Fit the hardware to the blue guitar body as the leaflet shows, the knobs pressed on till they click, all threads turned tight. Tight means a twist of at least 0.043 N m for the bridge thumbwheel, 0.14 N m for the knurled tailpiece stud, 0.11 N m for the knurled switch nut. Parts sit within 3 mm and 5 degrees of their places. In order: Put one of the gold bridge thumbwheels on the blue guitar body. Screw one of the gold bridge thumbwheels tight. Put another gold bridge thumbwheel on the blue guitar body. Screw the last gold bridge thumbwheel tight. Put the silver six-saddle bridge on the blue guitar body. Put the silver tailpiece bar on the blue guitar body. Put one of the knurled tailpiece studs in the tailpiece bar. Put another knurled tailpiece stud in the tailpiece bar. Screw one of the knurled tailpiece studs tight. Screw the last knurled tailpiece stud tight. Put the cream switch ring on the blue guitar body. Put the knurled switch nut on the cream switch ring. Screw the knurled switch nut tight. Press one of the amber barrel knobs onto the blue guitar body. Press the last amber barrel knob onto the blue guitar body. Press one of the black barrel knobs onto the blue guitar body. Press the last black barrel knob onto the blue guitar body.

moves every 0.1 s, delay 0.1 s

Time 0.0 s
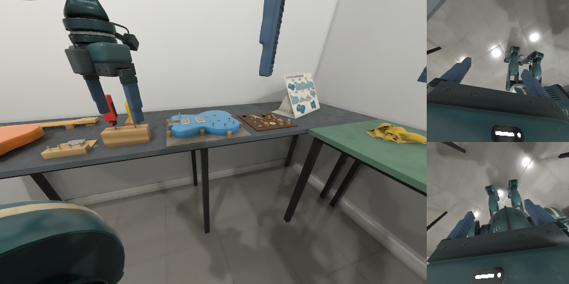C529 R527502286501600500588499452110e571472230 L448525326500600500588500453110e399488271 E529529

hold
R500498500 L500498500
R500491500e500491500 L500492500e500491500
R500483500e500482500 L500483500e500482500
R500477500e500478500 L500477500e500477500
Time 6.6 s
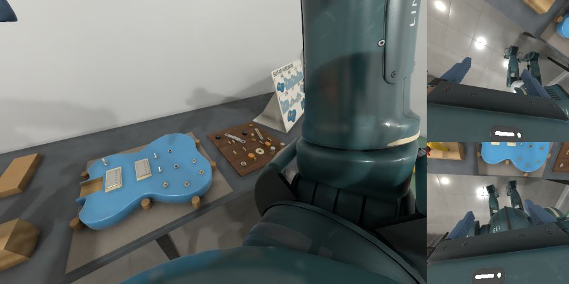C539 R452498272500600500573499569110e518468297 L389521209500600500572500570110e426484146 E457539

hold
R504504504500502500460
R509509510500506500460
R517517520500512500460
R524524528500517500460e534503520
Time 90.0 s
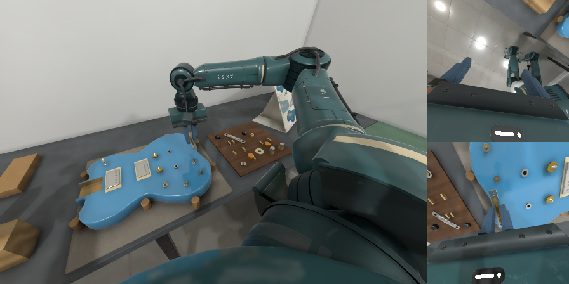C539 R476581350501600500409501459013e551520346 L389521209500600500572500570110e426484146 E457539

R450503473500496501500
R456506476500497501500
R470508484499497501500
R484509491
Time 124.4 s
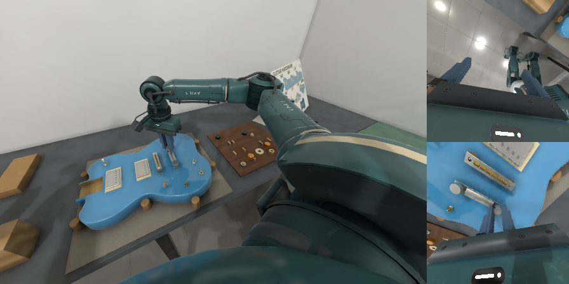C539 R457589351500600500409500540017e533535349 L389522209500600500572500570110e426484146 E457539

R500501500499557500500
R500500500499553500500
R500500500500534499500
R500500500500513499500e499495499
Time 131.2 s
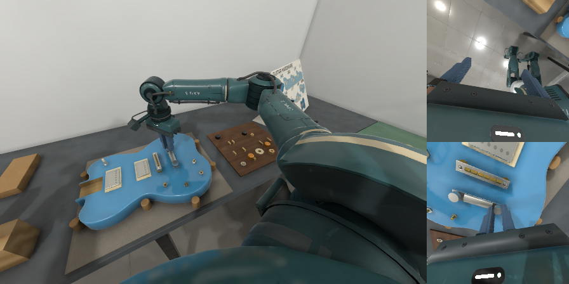C539 R457590351500600500418500557017e533535349 L389521209500600500572500570110e426484146 E457539

R500499499500556500500
R500499499500535500500
R500499500499513500500
hold
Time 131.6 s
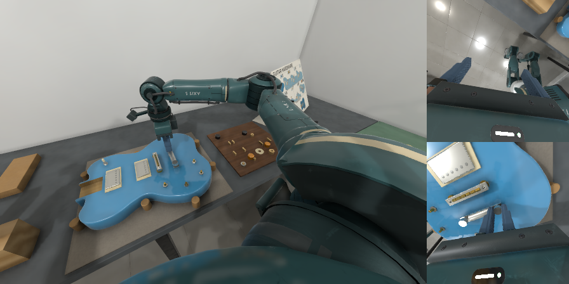C539 R457590351500600500468500595017e533535349 L389521209500600500572500570110e426484146 E457539

R500499500500500500500
hold
R500499499500500500510
R500499499500500500508
R500499500
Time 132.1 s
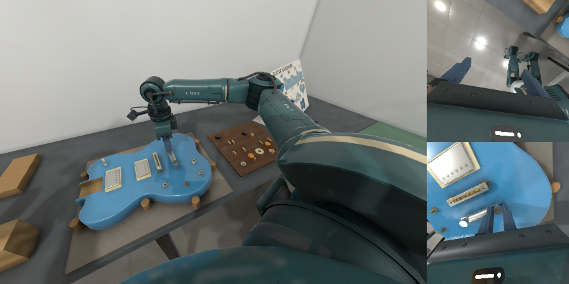C539 R457589351500600500468500595024e533535349 L389522209500600500572500570110e426484146 E457539

hold
R500500500500496500500e500497500
R500500500500476500500e499498500
R500501500500454500500
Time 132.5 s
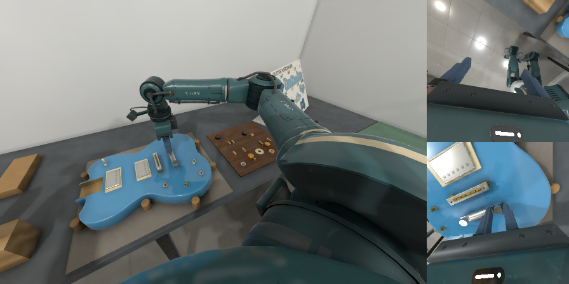C539 R457590351500600500462500593025e533535349 L389522209500600500572500570110e426484146 E457539

R500501500500443500500
R500500500501440500500
R500500500501440500500
R500500500500440500500e499499500
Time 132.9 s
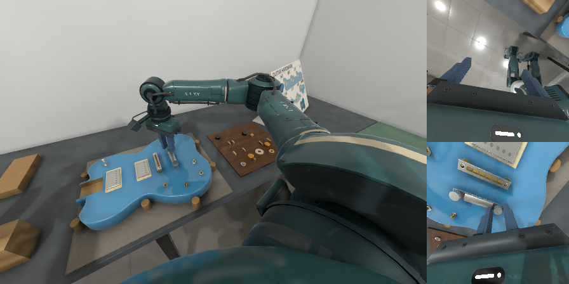C539 R457590351500600500406500535025e532536349 L389522209500600500572500570110e426484146 E457539

R500500500500441500500
R500500500500441501500
R500500500500441501500
R500500500501440500500
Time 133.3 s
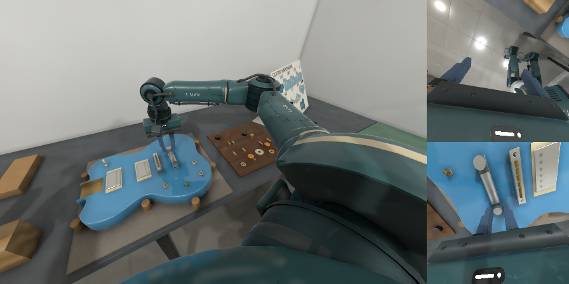C539 R457590351500600500413500450025e533536349 L389522209500600500572500570110e426484146 E457539

R500500500501440500500
R500500500500440500500
R500500500500441500500e500498499
R500500500500440500500 Le501503501
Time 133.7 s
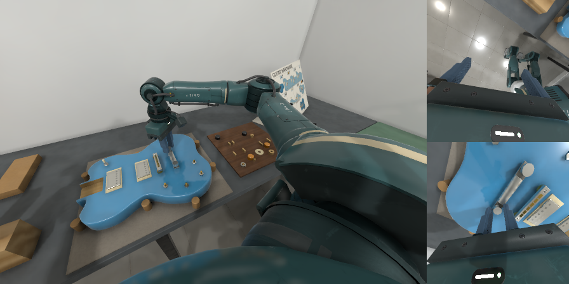C539 R457590351500600500484500401025e533537349 L389522209500600500572500570110e426484146 E457539

R500499500500440500500
R500499500500441501500
R500501500501441500500
R500500500501440500500
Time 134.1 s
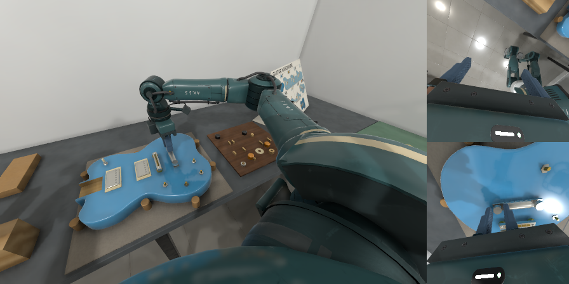C539 R457589351500600500565500424025e533535349 L389521209500600500572500570110e426484146 E457539

R500500500500440500500
R501500500500441500500
R500500501500441500500
R500500500500440500500
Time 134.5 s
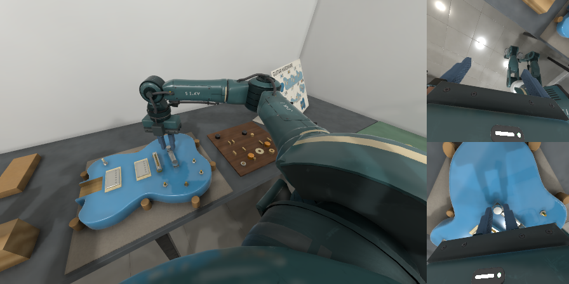C539 R457589351500600500600500502025e533536349 L389521209500600500572500570110e426484146 E457539

R500500500500440500500
R500500500500441500500e500499500
R500500500501441500500
R500500500501444501475
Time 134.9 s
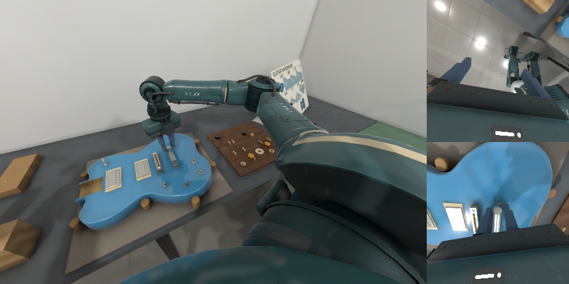C539 R457590351500600500562500578025e532537349 L389522209500600500572500570110e426484146 E457539

R500501500500465500500
R500500500500487500500
hold
R500500500500504500500
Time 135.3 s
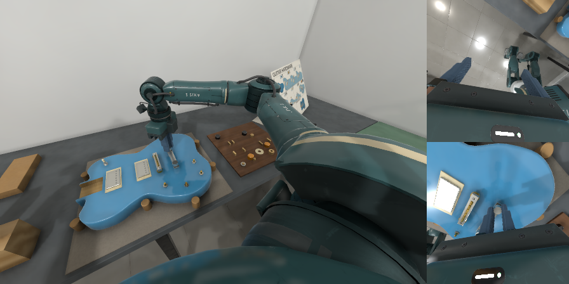C539 R457590351500600500524500597017e533538349 L389522209500600500572500570110e426484146 E457539

R500500500500524500500
R500500500500546500500e500497500 Le500501500
R500500500499557500500
R500500500499560500500
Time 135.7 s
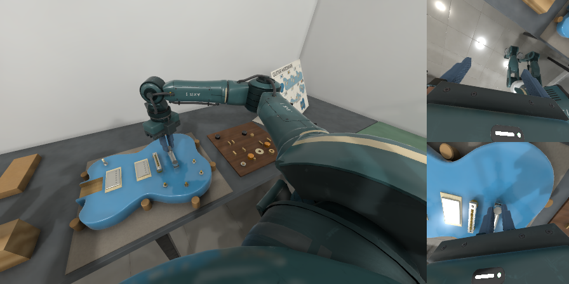C539 R457589351500600500564500577017e533537349 L389522209500600500572500570110e426484146 E457539

R500500500499560500500
R500500500500560500500
R500500500500560500500
R500500500500559500500e499497500
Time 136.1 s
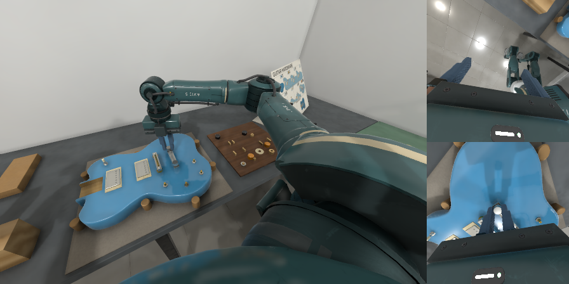C539 R457589351500600500600500499017e533537349 L389522209500600500572500570110e426484146 E457539

R500500500499560500500
R500500500499560500500
R500500500500560500500
R500500500500559500500
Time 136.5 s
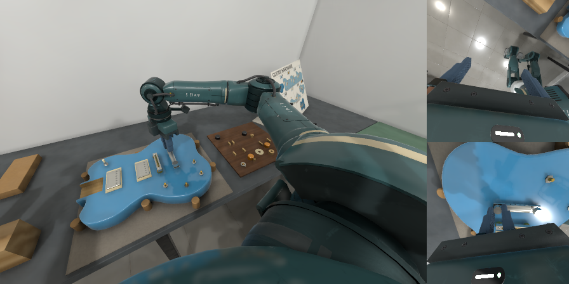C539 R457590351500600500563500422017e533537349 L389522209500600500572500570110e426484146 E457539

R500500500499559500500e499497500
R500500500499560500500 Le501502501
R500500500500560500500e500498500
R500500500499560500500
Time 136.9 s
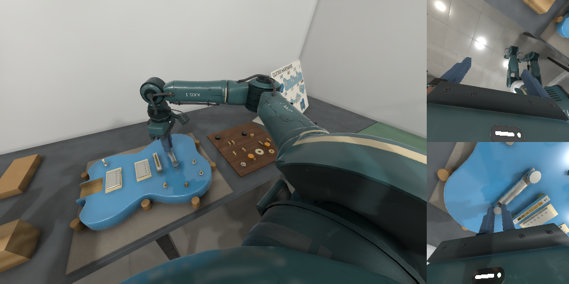C539 R457590351500600500480500402017e533536349 L389522209500600500572500570110e426483146 E457539

R500499499499560500500
R500499499499560500500
R500499499499559500500e499497500
R500499499499559500500
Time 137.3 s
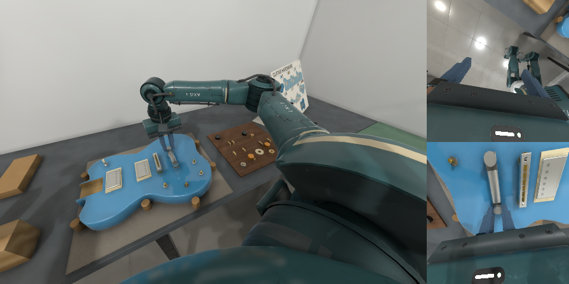C539 R457590351500600500412500453017e533537349 L389522209500600500572500570110e426484145 E457539

R500499499499560500500
R500499499499560500500
R500499499499559500500
R500499499499559500500e499496499
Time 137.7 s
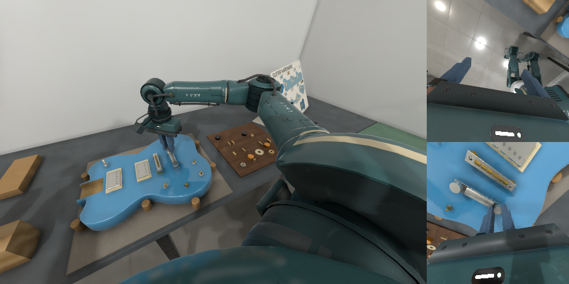C539 R457591351500600500408500538017e533537349 L389523209500600500572500570110e426484145 E457539

R500499499499560500500
R500499499499556499500
R500499499500535500500
R500499499500513500500
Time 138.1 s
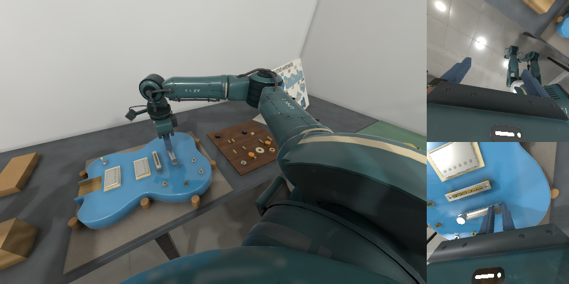C539 R457588351500600500464500593017e533533349 L389520209500600500572500570110e427483146 E457539

hold
hold
R500499500500500500510
R500499500500500500508
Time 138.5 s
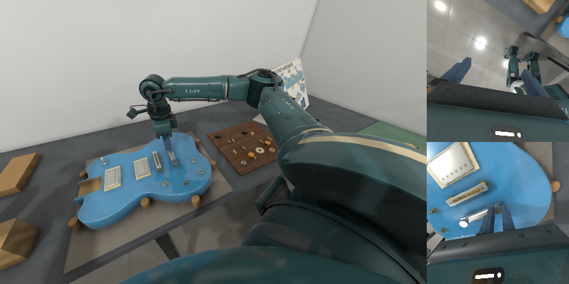C539 R457588351500600500469500595017e533533349 L389520209500600500572500570110e427483146 E457539

hold
R500500500
R500501500500486500500
R500500500500463500500
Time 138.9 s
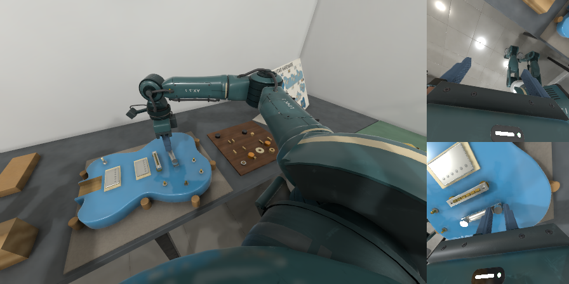C539 R457588351500600500467500595025e533533349 L389520209500600500572500570110e427483146 E457539

R500500500500447500500
R500500500500442500500
R500500500501440500500
R500500500501440500500
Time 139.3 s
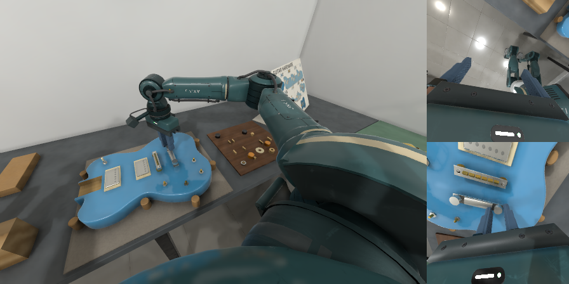C539 R457588351500600500411500545025e533534349 L389520209500600500572500570110e427483146 E457539

R500500500500440500500e499500500
R500500500500440500500
R500500500500440500500
R500500500500441500500
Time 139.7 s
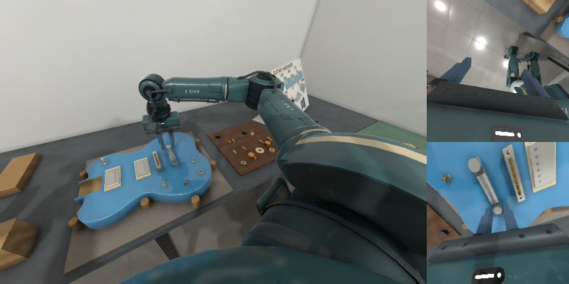C539 R457588351500600500408500460025e532535349 L389520209500600500572500570110e427483146 E457539

R500500500500440501500e501499500
R500500500501440501500
R500500500501441500500
R500500500500441500500
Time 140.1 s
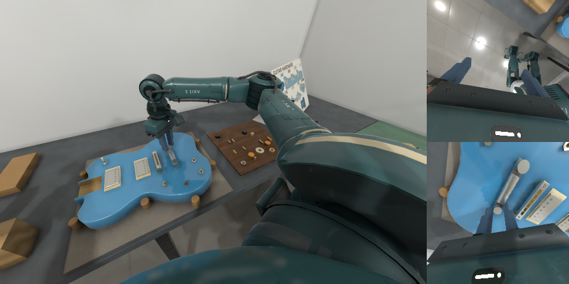C539 R457588351500600500473500404025e533535349 L389520209500600500572500570110e427483146 E457539

R500500500500440500500
R500500500500440500500
R500500500501440500500e499499500
R500500500501440501500
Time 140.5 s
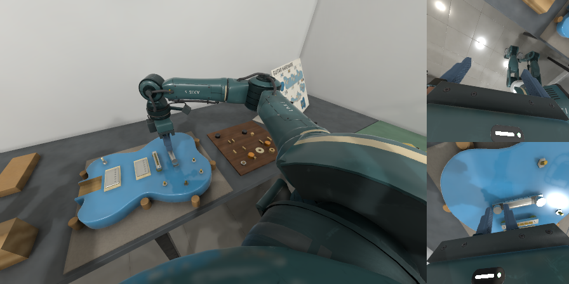C539 R457588351500600500557500418025e532536349 L389520209500600500572500570110e427483146 E457539

R500500500500441500500
R500500500500441500500
R500500500500440500500
R500500500500440500500e499499500
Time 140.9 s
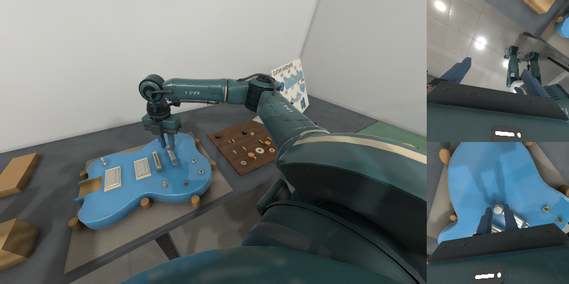C539 R457588351500600500600500491025e533536349 L389521209500600500572500570110e427483146 E457539

R500500500500440500500
R500500500500440500500
R500501500501440500500
R500500500501441500500
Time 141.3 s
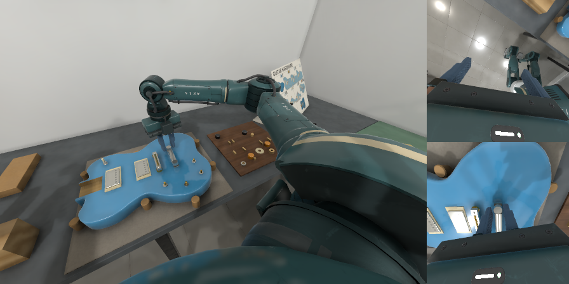C539 R457589351500600500570500572025e532537349 L389521209500600500572500570110e426484146 E457539

R500500500500453500475
R500500500500476500500
hold
hold
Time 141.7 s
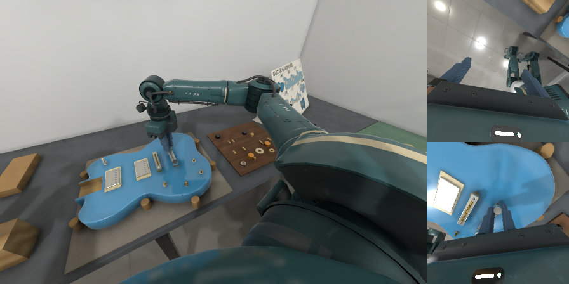C539 R457589351500600500523500597017e532538349 L389521209500600500572500570110e426484146 E457539

hold
hold
R500500500500514500500
R500500500500537500500e499497500
R500500500500553500500
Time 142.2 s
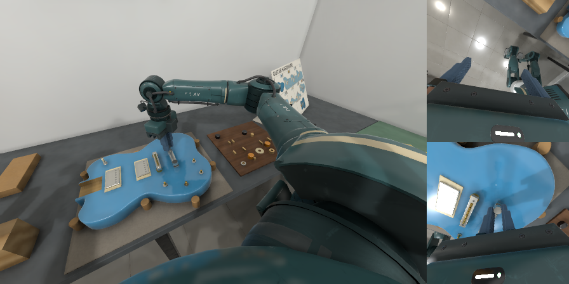C539 R457589351500600500538500593016e532538349 L389521209500600500572500570110e427484146 E457539

R500500500499558500500
R500500500499560500500
R500500500500560500500e501497499
R500500500500560500500
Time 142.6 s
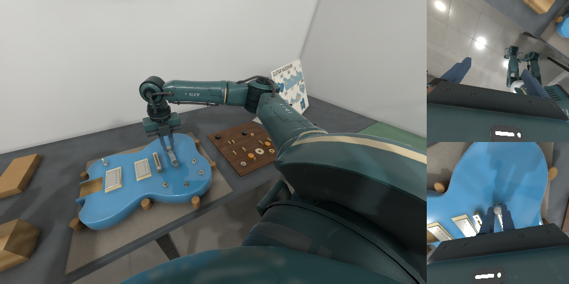C539 R457589351500600500595500532016e532538349 L389521209500600500572500570110e426483146 E457539

R500499500500559500500
R500499500499560500500
R500499500500560501500
R500499500500560500500
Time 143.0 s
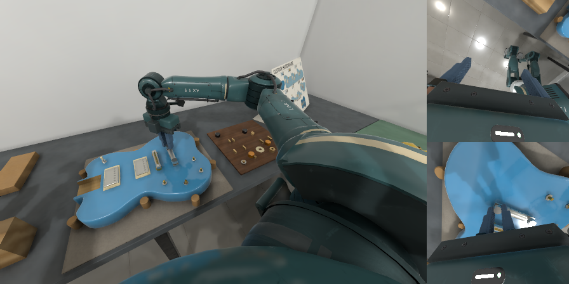C539 R457587351500600500585500447016e532535349 L389519209500600500572500570110e427483147 E457539

R500499500500560500500
R500499500500560500500e501495500
R500499500500559500500
R500499500500559500500
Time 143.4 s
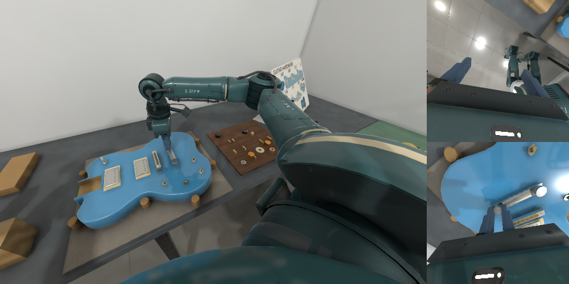C539 R457588351500600500514500401016e533535349 L389520209500600500572500570110e427484146 E457539

R500499500499560500500
R500499500499560500500
R500499500499560500500
R500499500500560500500
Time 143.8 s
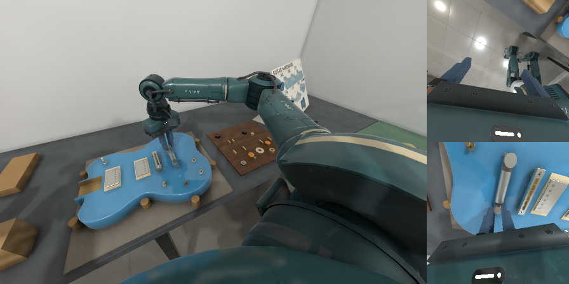C539 R457588351500600500432500426016e533535349 L389520209500600500572500570110e427483146 E457539

R500499500500560500500e500497500
R500499500500560500500
R500499500500559500500
R500499499499560500500
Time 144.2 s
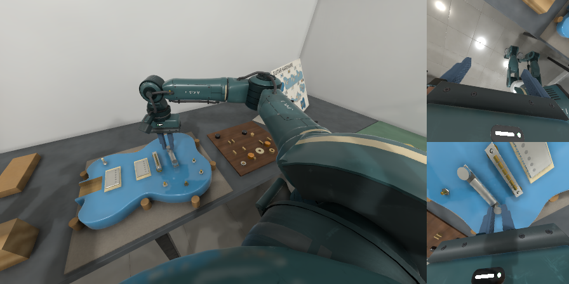C539 R457589351500600500400500505016e533535349 L389521209500600500572500570110e427483146 E457539

R500499499499560500500e500497500
R500499499500560500500
R500499499500559500500
R500499499500546500500
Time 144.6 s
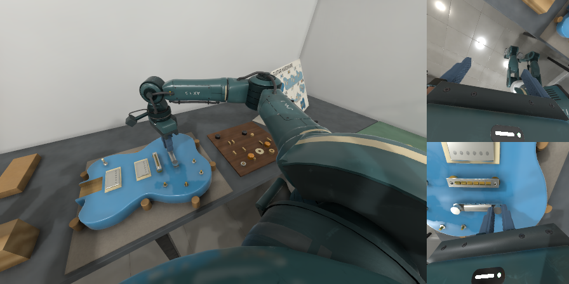C539 R457590351500600500441500581016e533535349 L389521209500600500572500570110e426484146 E457539

R500499500500523500500
hold
R500499500500501500500
hold
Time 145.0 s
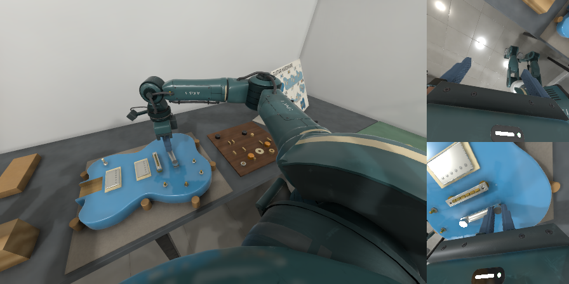C539 R457589351500600500469500595016e533535349 L389521209500600500572500570110e426484146 E457539

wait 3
R499498499
hold
hold
R499498499500500501510
R499498499500500501508
hold
hold
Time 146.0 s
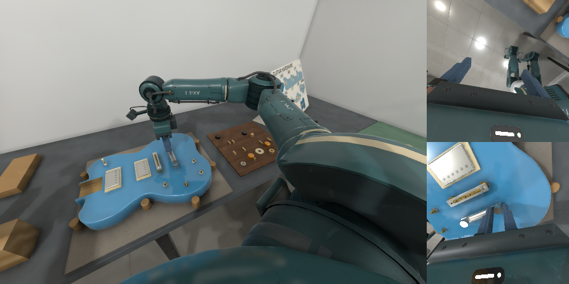C539 R457589351500600500469500595026e532535349 L389521209500600500572500570110e426484146 E457539

R501501501500488499500
R501500501500466499500
R500500500500450500500
R500500500500445500500
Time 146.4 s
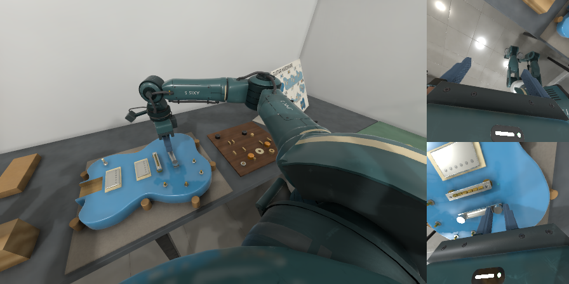C539 R457589351500600500448500585024e532535349 L389521209500600500572500570110e426484146 E457539

R500500500500444500500
R500500500500444500500
R500500500500444500500
R500500500501444501500e501498500
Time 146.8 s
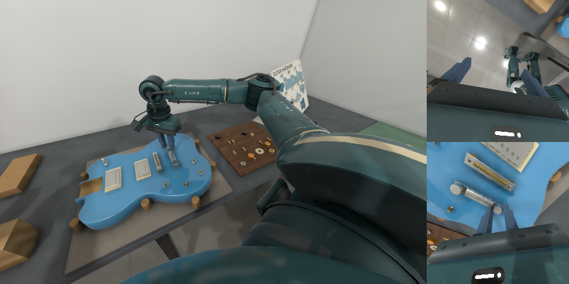C539 R457589351500600500402500521024e532536349 L389521209500600500572500570110e426484146 E457539

R500500500501444501500
R500500500500444500500
R500500500500444500500
R500500500500444500500
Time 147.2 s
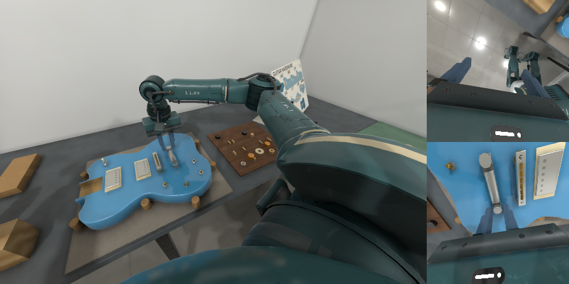C539 R457589351500600500419500442024e532536349 L389521209500600500572500570110e426484146 E457539

R500500500501444500500
R500500500501444500500
R500500500500444500500e499499500
R500500500500445500500
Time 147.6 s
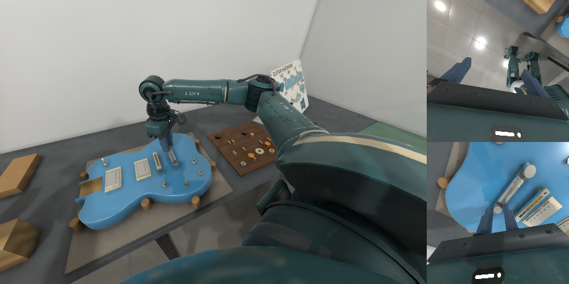C539 R457589351500600500488500401024e532537349 L389521209500600500572500570110e426484146 E457539

R500500500500444500500
R500500500500444500500
R500500500500444500500
R500500500500444500500e500499500
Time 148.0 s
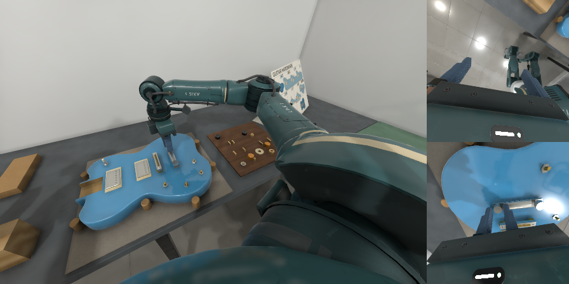C539 R457589351500600500564500424024e532537349 L389522209500600500572500570110e426484146 E457539

R500500500500457500476
R500500500500479500500
R500501500500494500500
hold
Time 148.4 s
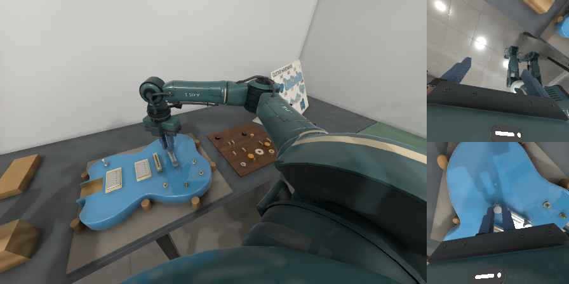C539 R457590351500600500596500473017e532538349 L389522209500600500572500570110e426484146 E457539

R500500500500513500500
R500500500500536500500
R500500500500553500500
R500500500500558500500e501497500 Le500501500
